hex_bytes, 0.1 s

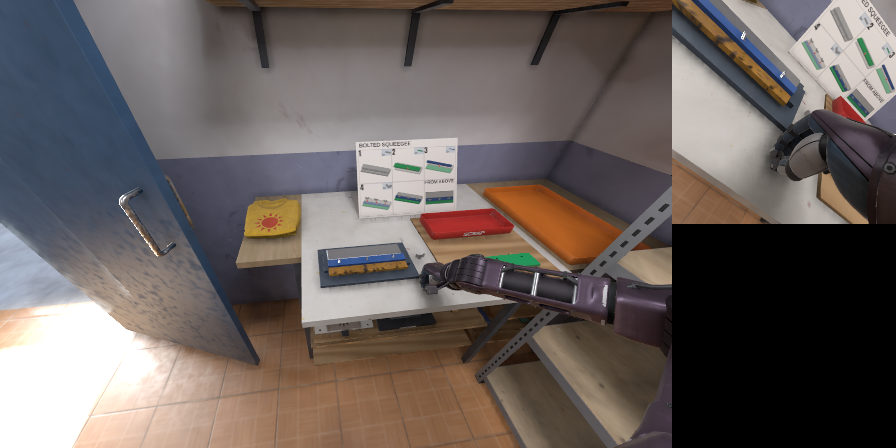R 260 543 390, 0 100 0, -12 0 99, 6, tips 13 29 104, 20 48 105, 5 48 105, -8 36 47, -18 35 43. Base. Camera 555, 0 62 78, 100 0 0

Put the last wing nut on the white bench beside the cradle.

800800800800800800FFF7F37C080D80D82780080082680D800800800800800800800800800
